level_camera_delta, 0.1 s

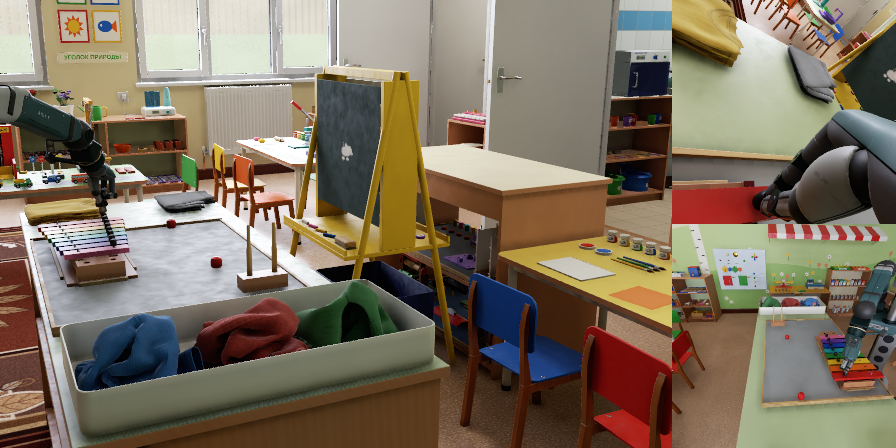R -608 435 1878, -1 100 0, 27 0 96, 0, tips 15 40 125, 17 51 125, 7 43 71. Base. Camera 534, 0 25 97, 100 0 0

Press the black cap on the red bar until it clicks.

R510493478500502500501t501505499i501498499m500500501 B500500500
